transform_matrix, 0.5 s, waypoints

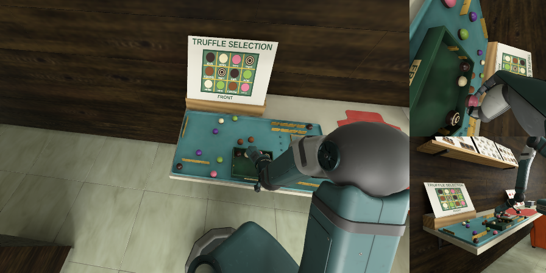R 389 376 79, 69 5 -72, -6 100 1, 13, tips 15 27 124, 15 66 125, 6 44 64. Base. Head 55 58. Camera -20 230 797, 30 43 -85, 82 -57 0
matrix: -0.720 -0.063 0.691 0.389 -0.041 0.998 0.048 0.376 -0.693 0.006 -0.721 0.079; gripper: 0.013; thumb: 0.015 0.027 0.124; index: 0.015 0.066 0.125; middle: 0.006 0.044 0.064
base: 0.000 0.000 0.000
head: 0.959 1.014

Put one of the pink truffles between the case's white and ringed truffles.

matrix: -0.721 -0.061 0.690 0.388 -0.042 0.998 0.045 0.374 -0.692 0.003 -0.722 0.064; gripper: 0.000; thumb: 0.016 0.032 0.123; index: 0.016 0.060 0.124; middle: 0.006 0.045 0.064
head: 0.957 1.014
